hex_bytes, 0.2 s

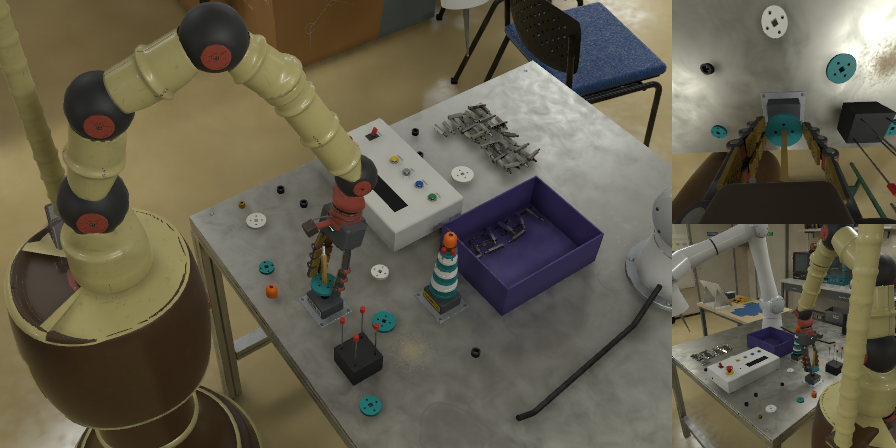R -27 1405 1105, -21 97 -13, 55 0 -83, 59. Base. Camera 1498, 0 74 67, 100 1 0

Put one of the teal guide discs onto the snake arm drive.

82C7FA8CF8027ED7FD74E800800800
